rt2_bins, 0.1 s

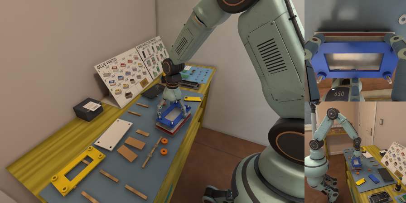R 390 -170 81, 0 0 -100, -63 -78 0, 129, tips 0 -71 148, 62 33 148, -66 38 147. Base. Camera 160 396 575, 43 -70 -58, -87 -49 -5

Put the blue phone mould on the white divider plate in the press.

0 128 128 126 128 128 128 51 128 128 128 128 128 128 127 128 127 128 128 128
